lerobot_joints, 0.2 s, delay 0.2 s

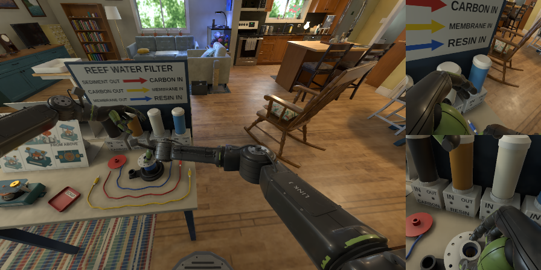R joints 72 -9 -93 68 35 -45 101, 511 266 116, -4 57 -82, 99 11 3, 17, tips 16 24 124, 15 67 125, 6 45 62, -10 43 56, -22 41 51. L joints 92 63 -95 75 144 -53 -6, 558 281 274, -18 -73 -66, -97 24 -1, 72, tips 15 -4 124, 24 -90 126, 7 -91 125, -10 -40 66, -21 -39 60. Torso joints 446. Base. Head 0 42. Camera 108 4 622, 74 0 -67, 0 -100 0
{"right_j1.pos": 71.8, "right_j2.pos": -8.7, "right_j3.pos": -92.8, "right_j4.pos": 67.8, "right_j5.pos": 34.6, "right_j6.pos": -45.5, "right_j7.pos": 101.2, "right_grip.pos": 17, "right_thumb_x.pos": 16.3, "right_thumb_y.pos": 23.9, "right_thumb_z.pos": 124.4, "right_index_x.pos": 15.3, "right_index_y.pos": 66.6, "right_index_z.pos": 125.4, "right_middle_x.pos": 6.4, "right_middle_y.pos": 44.7, "right_middle_z.pos": 62.4, "right_ring_x.pos": -10.0, "right_ring_y.pos": 43.2, "right_ring_z.pos": 55.5, "right_little_x.pos": -21.8, "right_little_y.pos": 41.5, "right_little_z.pos": 50.9, "left_j1.pos": 91.6, "left_j2.pos": 63.5, "left_j3.pos": -94.7, "left_j4.pos": 75.0, "left_j5.pos": 143.7, "left_j6.pos": -52.8, "left_j7.pos": -5.7, "left_grip.pos": 75, "left_thumb_x.pos": 15.1, "left_thumb_y.pos": -3.6, "left_thumb_z.pos": 124.4, "left_index_x.pos": 23.9, "left_index_y.pos": -90.3, "left_index_z.pos": 125.7, "left_middle_x.pos": 6.5, "left_middle_y.pos": -90.5, "left_middle_z.pos": 124.9, "left_ring_x.pos": -10.2, "left_ring_y.pos": -40.5, "left_ring_z.pos": 66.4, "left_little_x.pos": -21.2, "left_little_y.pos": -39.3, "left_little_z.pos": 59.5, "t1.pos": 446.2, "forward.pos": 0.0, "left.pos": 0.0, "turn_left.pos": 0.0, "pan.pos": -0.1, "tilt.pos": 42.0}

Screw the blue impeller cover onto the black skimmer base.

{"right_j1.pos": 70.6, "right_j2.pos": -8.9, "right_j3.pos": -91.8, "right_j4.pos": 67.4, "right_j5.pos": 33.9, "right_j6.pos": -45.8, "right_j7.pos": 100.4, "right_grip.pos": 1, "right_thumb_x.pos": 16.9, "right_thumb_y.pos": 36.7, "right_thumb_z.pos": 121.5, "right_index_x.pos": 17.0, "right_index_y.pos": 54.5, "right_index_z.pos": 122.2, "right_middle_x.pos": 6.4, "right_middle_y.pos": 44.8, "right_middle_z.pos": 62.9, "right_ring_x.pos": -10.1, "right_ring_y.pos": 43.5, "right_ring_z.pos": 55.3, "right_little_x.pos": -21.3, "right_little_y.pos": 41.3, "right_little_z.pos": 51.2, "left_j1.pos": 91.6, "left_j2.pos": 63.5, "left_j3.pos": -94.7, "left_j4.pos": 75.0, "left_j5.pos": 143.7, "left_j6.pos": -52.8, "left_j7.pos": -5.7, "left_grip.pos": 75, "left_thumb_x.pos": 15.2, "left_thumb_y.pos": -3.3, "left_thumb_z.pos": 124.4, "left_index_x.pos": 23.8, "left_index_y.pos": -90.5, "left_index_z.pos": 125.7, "left_middle_x.pos": 6.5, "left_middle_y.pos": -90.7, "left_middle_z.pos": 124.9, "left_ring_x.pos": -10.3, "left_ring_y.pos": -40.5, "left_ring_z.pos": 66.3, "left_little_x.pos": -21.2, "left_little_y.pos": -39.4, "left_little_z.pos": 59.2, "t1.pos": 446.2, "forward.pos": 0.0, "left.pos": -0.1, "turn_left.pos": 0.0, "pan.pos": -0.1, "tilt.pos": 41.9}
